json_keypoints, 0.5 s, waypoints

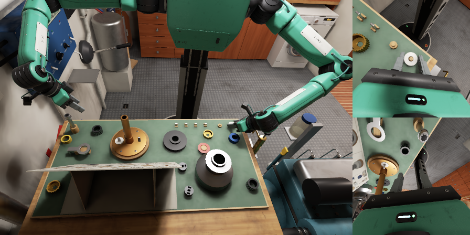R 459 -484 1095, -29 31 -91, -73 -68 0, 45. L 342 210 934, -51 -40 -76, -62 79 0, 37. Base. Camera 980 -78 1685, -65 0 -76, -7 100 6
{"right": {"points": [493.8, -521.7, 1203.9, 482.9, -462.4, 1095.1, 435.2, -506.5, 1095.2]}, "left": {"points": [403.0, 257.1, 1025.4, 324.2, 232.0, 933.9, 359.4, 187.1, 933.7]}, "base": [0.0, 0.0, 0.000]}

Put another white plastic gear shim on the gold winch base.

{"right": {"points": [493.6, -521.6, 1204.0, 482.8, -462.2, 1095.3, 435.1, -506.4, 1095.3]}, "left": {"points": [414.1, 214.9, 1057.2, 339.9, 181.5, 965.7, 372.8, 145.1, 965.4]}}
